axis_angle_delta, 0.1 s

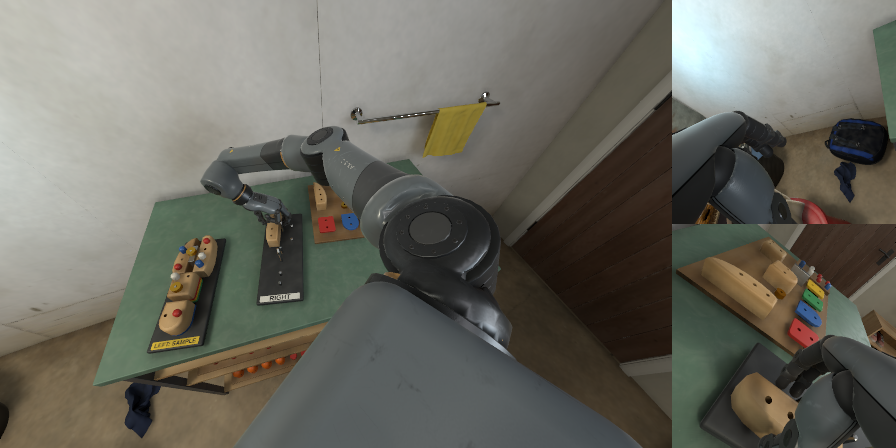R 571 -326 51, 0 2 -100, -74 -68 -1, 50, tips 17 14 123, 26 79 125, 6 82 124, -13 41 62. L 414 443 356, 0 0 -100, -100 0 0, 96, tips 17 13 122, 29 -106 123, 6 -107 125, -18 -107 121. Base. Head -52 50. Camera 97 -61 630, 39 -51 -77, -79 -61 0

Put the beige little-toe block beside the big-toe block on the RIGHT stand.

right position: 0.0 0.0 1.2; gripper: 5.0; thumb: 0.0 0.0 0.0; index: 0.0 0.0 0.0; middle: 0.0 -0.1 0.0; ring: 0.0 -0.1 0.3
left position: 0.0 0.0 0.0
base: 0.0 0.0 0.0
